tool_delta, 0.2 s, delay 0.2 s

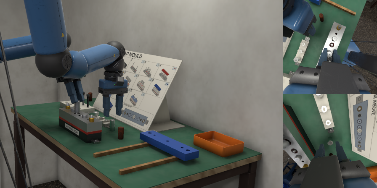R -90 344 1276, 0 100 0, 87 0 50, 38. L -214 294 1252, 33 90 -29, -67 0 -74, 19. Base. Camera 415, 1 21 98, 100 -4 0

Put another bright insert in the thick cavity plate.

R500500500 L496500508499500500481 B500500500
